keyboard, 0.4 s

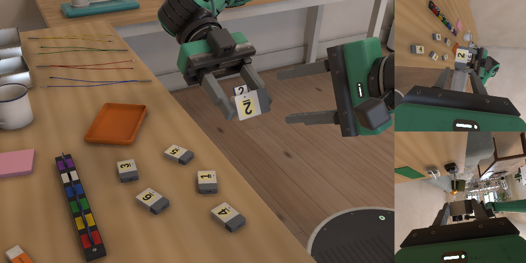R 71 310 536, 45 41 -80, 87 0 49, 54. L 130 283 511, -71 44 56, -22 -88 41, 51. Camera 545, 0 56 83, 100 0 0

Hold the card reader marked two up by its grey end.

R> x10 L> a15 f12 w15 i1 x3
